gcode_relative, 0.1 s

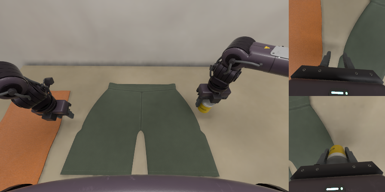R 463 -275 301, 0 0 -100, 0 -100 0, 52. L 404 339 303, 18 0 -98, 0 -100 0, 40. Base. Head 0 54. Camera 128 0 837, 58 0 -81, 0 -100 0

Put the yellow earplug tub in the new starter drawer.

T1 G91 G1 X-1.2 Y-0.4 Z-0.1 A0.0 B0.0 C0.0 S42.8
